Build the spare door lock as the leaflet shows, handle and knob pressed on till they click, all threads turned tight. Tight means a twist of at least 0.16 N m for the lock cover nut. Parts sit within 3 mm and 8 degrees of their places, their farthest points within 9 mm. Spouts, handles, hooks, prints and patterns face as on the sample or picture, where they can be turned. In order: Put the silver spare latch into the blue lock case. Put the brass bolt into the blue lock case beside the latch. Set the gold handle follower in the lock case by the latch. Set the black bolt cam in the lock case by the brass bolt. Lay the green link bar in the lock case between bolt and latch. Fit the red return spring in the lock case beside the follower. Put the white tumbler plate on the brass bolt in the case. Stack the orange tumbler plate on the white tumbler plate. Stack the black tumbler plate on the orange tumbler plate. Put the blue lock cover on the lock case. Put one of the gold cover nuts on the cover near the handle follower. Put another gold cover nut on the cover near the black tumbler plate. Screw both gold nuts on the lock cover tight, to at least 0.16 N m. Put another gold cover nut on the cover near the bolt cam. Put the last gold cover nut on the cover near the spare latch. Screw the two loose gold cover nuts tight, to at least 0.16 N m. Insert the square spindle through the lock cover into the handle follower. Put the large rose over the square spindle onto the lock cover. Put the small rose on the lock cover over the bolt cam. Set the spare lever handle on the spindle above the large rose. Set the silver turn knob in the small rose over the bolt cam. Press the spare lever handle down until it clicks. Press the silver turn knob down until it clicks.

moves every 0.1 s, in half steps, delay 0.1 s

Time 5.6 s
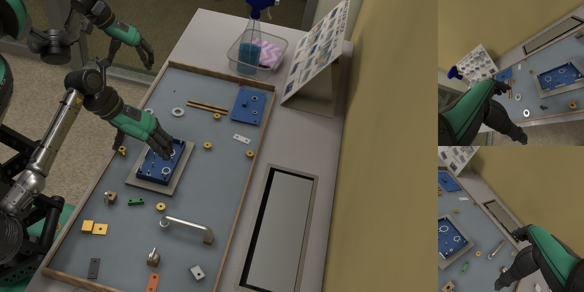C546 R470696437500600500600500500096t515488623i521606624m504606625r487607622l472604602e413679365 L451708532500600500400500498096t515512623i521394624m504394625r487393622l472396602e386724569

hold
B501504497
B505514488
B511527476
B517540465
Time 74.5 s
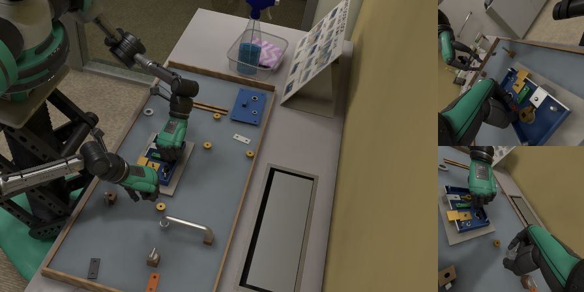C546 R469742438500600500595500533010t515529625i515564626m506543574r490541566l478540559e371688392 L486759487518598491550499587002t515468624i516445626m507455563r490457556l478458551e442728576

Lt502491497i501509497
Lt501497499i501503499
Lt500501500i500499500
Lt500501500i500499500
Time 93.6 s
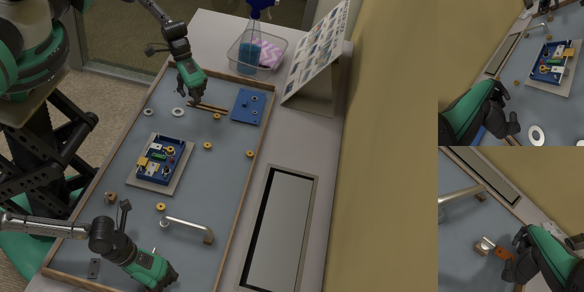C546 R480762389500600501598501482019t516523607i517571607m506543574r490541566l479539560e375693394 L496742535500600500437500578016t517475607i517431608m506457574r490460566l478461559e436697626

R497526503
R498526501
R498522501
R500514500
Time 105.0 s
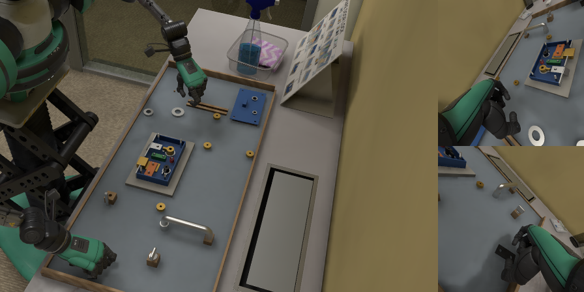C546 R442762398499600501600501502019t517523606i517571607m506544574r490540566l478539560e353661392 L496742535500600500437500578016t517475607i517431608m506457574r490460566l478461559e436697626

R503522501
R501526502498502501500
R500522500
R500514500
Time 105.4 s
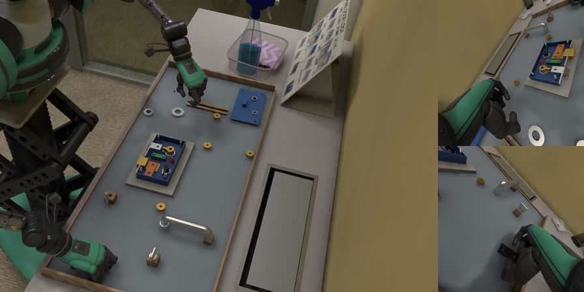C546 R443767398500600500600500501019t517523606i517571607m506544574r490540566l478539560e354665391 L496742535500600500437500578016t517475607i517431608m506457574r490460566l478461559e436697626

hold
hold
Rt500503500i500498501
Rt500505500i500496501
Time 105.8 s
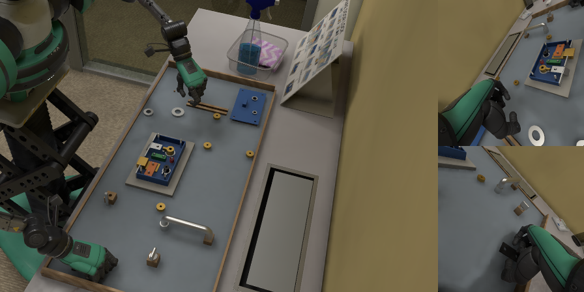C546 R443768398500600499600500501019t517523606i517571607m506544574r490540566l478539560e355666391 L496742535500600500437500578016t517475607i517431608m506457574r490460566l478461559e436697626

hold
R497504499i501495500
Ri501495500
Rt501501500
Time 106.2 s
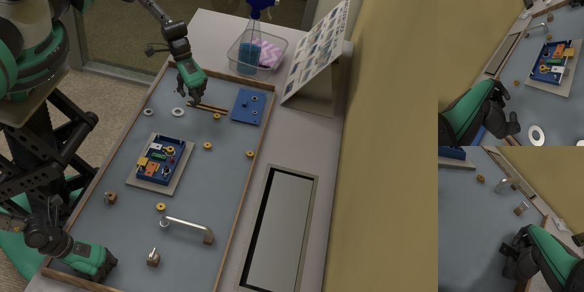C546 R443768398500600499600500501013t517527606i517568607m506544574r490540566l478539560e355666391 L496742535500600500437500578016t517475607i517431608m506457574r490460566l478461559e436697626

Rt500502500i500496500
Rt500503500i500496500
Rt500498500i500496501
Rt500499500i500499500
Rt501502499i501498499m500500498r500501498l501500498
Rt501505499i501497499m500500497r500500497
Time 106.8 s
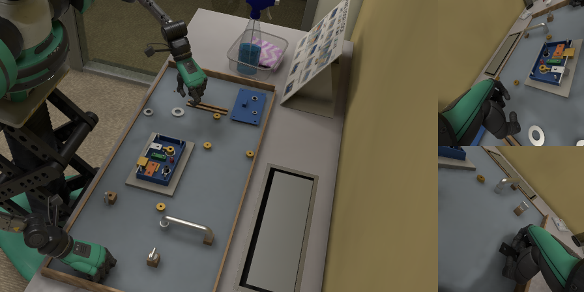C546 R443768398500600499600500501011t517528606i518563608m506544574r490540566l478539560e355666391 L496742535500600500437500578016t517475607i517431608m506457574r490460566l478461559e436697626

Rm500500497r500500497l501500497
Rt500503499m500500497r500500497
Ri500496499m500500497r500500497l501500497
Rm500500497r500500497
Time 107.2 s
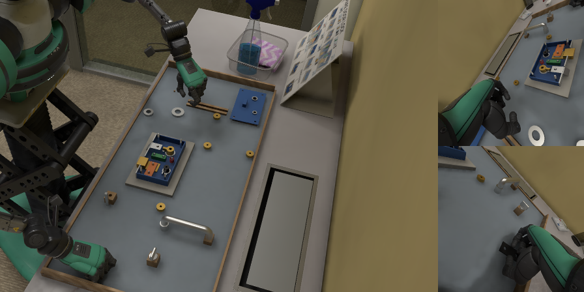C546 R443768398500600499600500501009t518529606i518564607m506544571r490540563l479539557e355666391 L496742535500600500437500578016t517475607i517431608m506457574r490460566l478461559e436697626

Rm500500497r500500497l500500498
R498502501
R498498501m500501497r500501498l500501498
R498492501
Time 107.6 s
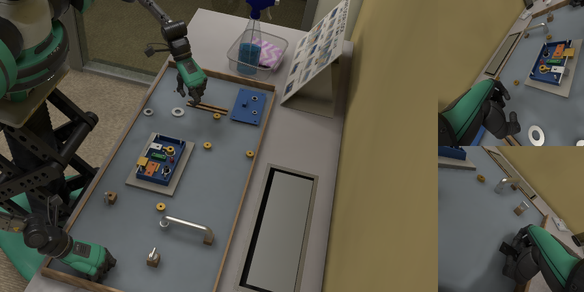C546 R443768398500600499600500501009t518530606i518564607m506544566r490540559l479539554e355666391 L496742535500600500437500578016t517475607i517431608m506457574r490460566l478461559e436697626

R500486500
R500484500r499502499l500501499
hold
hold
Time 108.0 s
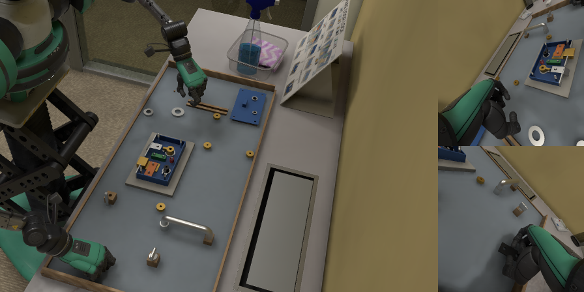C546 R443766398500600499600500501010t518530606i518564608m506545564r490541558l479540552e354665391 L496742535500600500437500578016t517475607i517431608m506457574r490460566l478461559e436697626

hold
R501484502
R503468509502500499500
R512450532501502497500
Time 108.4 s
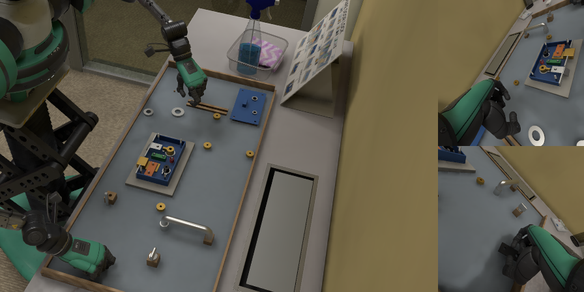C546 R443765399500600499600500501010t518530606i518564608m506545564r490542557l478541552e354664391 L496742535500600500437500578016t517475607i517431608m506457574r490460566l478461559e436697626

R521444556504506499500
R529448579504508499500
R532464593506510498500
R535476600506510498500
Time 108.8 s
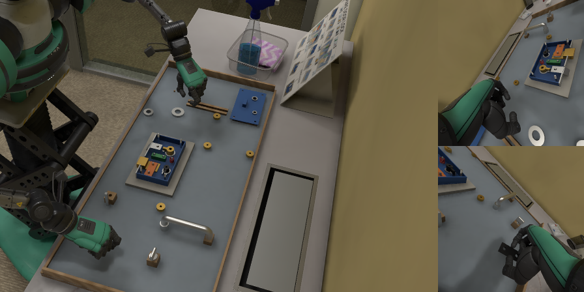C546 R446754409501600501600499497010t518530606i518564608m506545564r490542557l478541552e353661392 L496742535500600500437500578016t517475607i517431608m506457574r490460566l478461559e436697626

R537484601506510498500
R537490601505510496500
R535496602507510495500
R535498602507510495500
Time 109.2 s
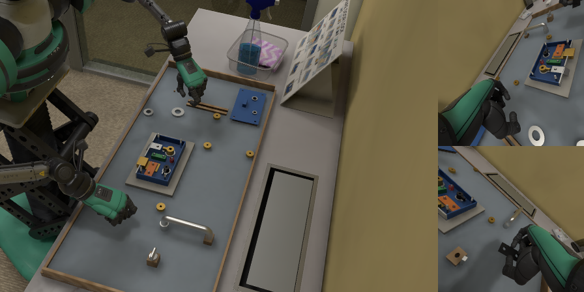C546 R453751427502600504600498490010t518530606i518564608m506545564r490542557l478541552e359674391 L496742535500600500437500578016t517475607i517431608m506457574r490460566l478461559e436697626

R535500602505508496500
R535500602503508497500e570598530
R533502603506510498500e574594539
R535502600505510496500e575588549
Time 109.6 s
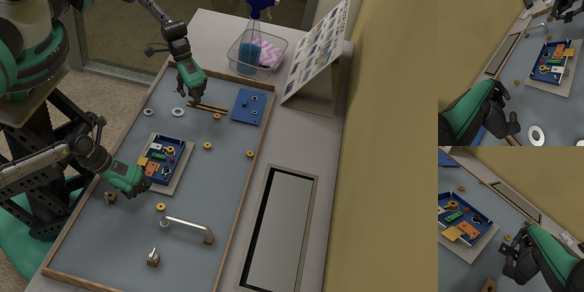C546 R462751451506599509598495482010t518530606i518564608m506545564r490542557l478541552e371694395 L496742535500600500437500578016t517475607i517431608m506457574r490460566l478461559e436697626

R533506595503508497500
R527506580503506497500
R518510561503506497500
R510516539
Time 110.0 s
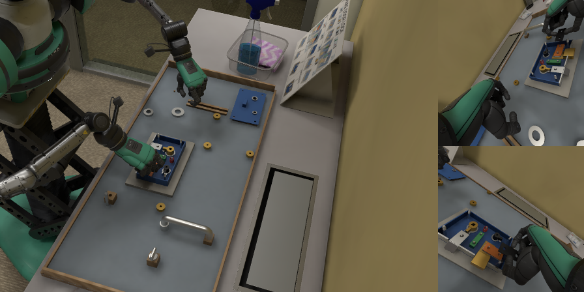C546 R469752470509599511597494476010t518530606i518564608m506545564r490542557l478541552e385711405 L496742535500600500437500578016t517475607i517431608m506457574r490460566l478461559e437697626

R505522519
R502524506
R500522500
R500512500
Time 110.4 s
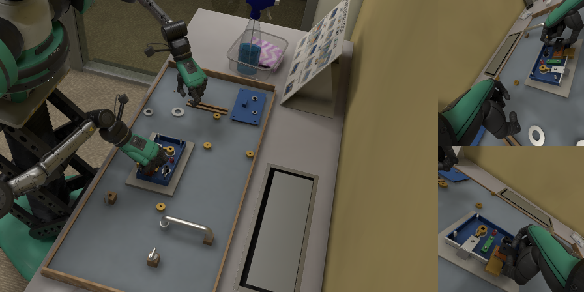C546 R470755476510599512596493474010t518530606i518564608m506545564r490542557l478541552e388715410 L496742535500600500437500578016t517475607i517431608m506457574r490460566l478461559e437697626

R500504500500502500500
hold
hold
R498502501
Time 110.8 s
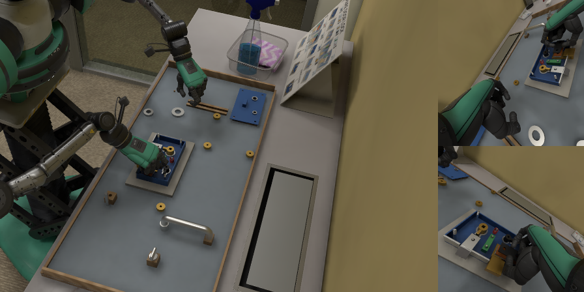C546 R470758476510599512596493473010t518530606i518564608m506545564r490542557l478541552e388716410 L496742535500600500437500578016t517475607i517431608m506457574r490460566l478461559e437697626

R499504503
R499506503503500501500
R500504500t499503499i501495498
R501504497
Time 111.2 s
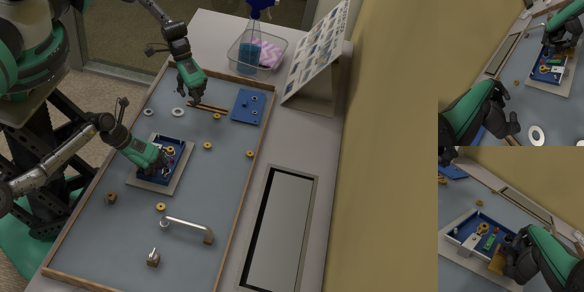C546 R470759476510599513596494473010t518530606i518564608m506545564r490542557l478541552e388716411 L496742535500600500437500578016t517475607i517431608m506457574r490460566l478461559e437697626

R501504497
R500504500
hold
R498502501
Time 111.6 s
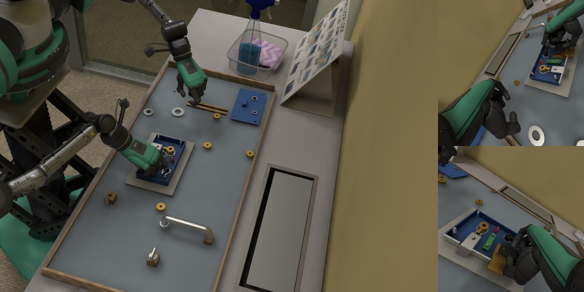C546 R470760476510599513596494473010t517529607i518563608m506545564r490542557l478541552e387716411 L496742535500600500437500578016t517475607i517431608m506457574r490460566l478461559e437697626

hold
hold
Rt500502499i500498499
Rt500499500i500499500
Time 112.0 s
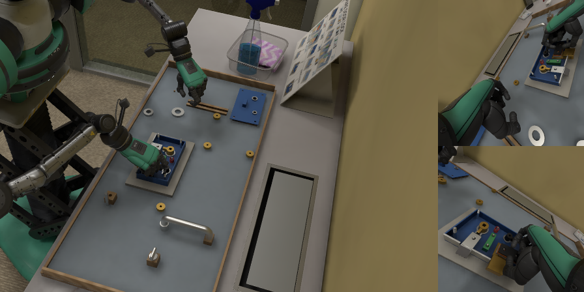C546 R470760476509599513596494473010t517530607i518563608m506545564r490542557l478541552e387716411 L496742535500600500437500578016t517475607i517431608m506457574r490460566l478461559e436697626

Ri500501500
Rt500498500i500502500
Rt500497501i500503500
Rt500495501i500503500
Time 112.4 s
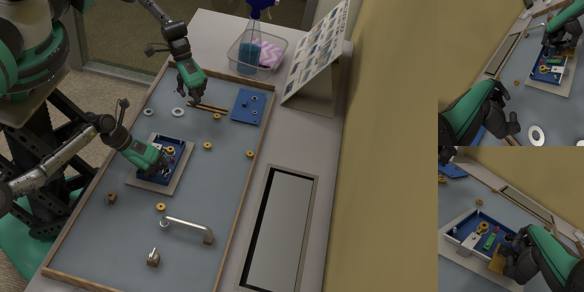C546 R470760476509599513596494473011t517529606i518565608m506545564r490542557l478541552e387716411 L496742535500600500437500578016t517475607i517431608m506457574r490460566l478461559e436697626

Rt499493502i499503500
Rt499493501i500502500
Rt499494501
Rt499495501
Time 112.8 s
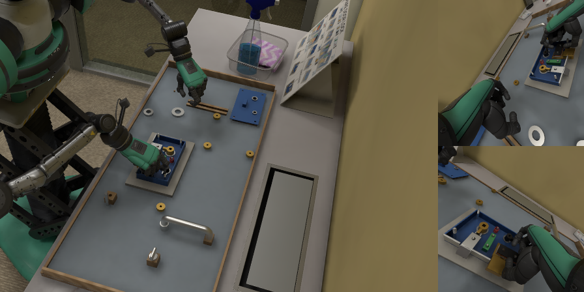C546 R470759476509599513596494473017t517525606i517568608m506545564r490542557l478541552e387716411 L496742535500600500437500578016t517475607i517431608m506457574r490460566l478461559e436697626

hold
hold
R498496501
R498486501
R500470500
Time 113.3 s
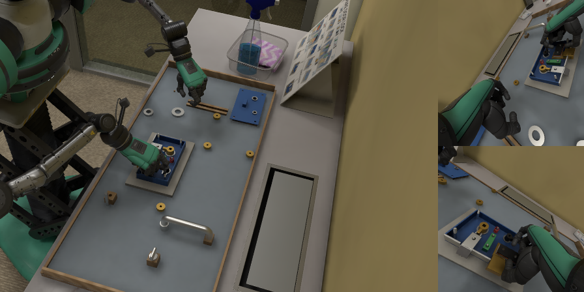C546 R470759476509599513596495473019t516522607i518568608m506545564r490542557l478541552e387716411 L496742535500600500437500578016t517475607i517431608m506457574r490460566l478461559e437697626

R500458500t500502500i499501500m500499504r500500502l500499502e512488493
R500458500t501504499m500500506r500497504l501497503e514486493
R500470500m500500506r500498506l500499505
R500484500m500500505l500500504
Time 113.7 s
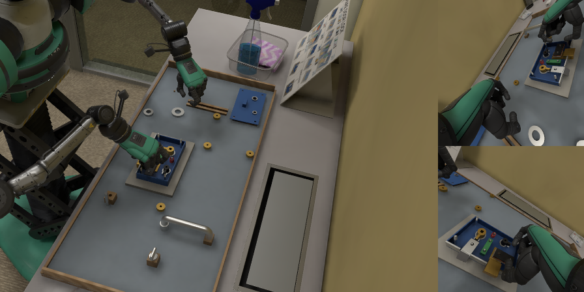C546 R470751476510599513596494473018t516523607i517569608m506544569r490540560l479539555e389714409 L496742535500600500437500578016t517475607i517431608m506457574r490460566l478461559e437697626

Rm500499504r500501503l500500502
R500498500r500500502l501500502
Rr500500502
Rm500500501r500500502l500500502
Rl500500501 Lt500501501i500498502m500500501
Lt501506509i500491511m499499512
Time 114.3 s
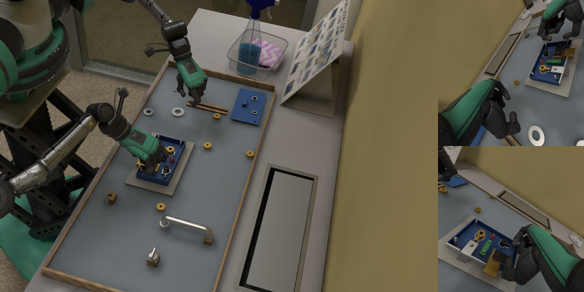C546 R470750476510599513596494473017t517525606i517569608m506543574r490540565l479539559e390714409 L496742535500600500437500578016t517475607i517431608m506457574r490460566l478461559e437697626

Lt500519516i501478517m498486535
Lt499529515i504470513m499463546
Lt500528507i506478505m501443535
Lt499518500i505491500m502454515
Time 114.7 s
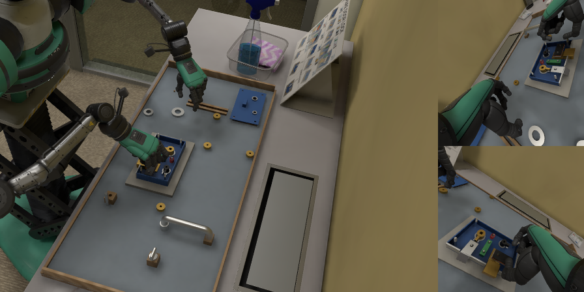C546 R470750476510599513596494473017t517525606i517569608m506543574r490540566l478539559e390714409 L496742535500600500437500578041t518488620i517413623m505451600r490460566l478461559e437697626

Lt498508499i503495499m502473502
hold
Lm500496500
hold
